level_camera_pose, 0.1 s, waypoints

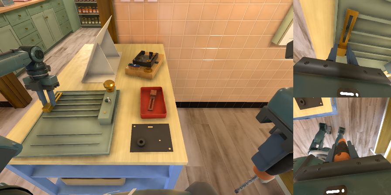R 189 205 92, 0 100 -1, 100 0 10, 33. L -428 432 444, 0 97 -25, 100 0 -2, 28. Base. Head 19 42. Camera 472, 0 67 74, 100 0 0
R547551273500600499600500510033 L393608361500597475600500498028 B500500500 E500500

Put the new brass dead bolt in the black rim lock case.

R547551273500600499600500510000 L394590361499597475600500497000 E499500
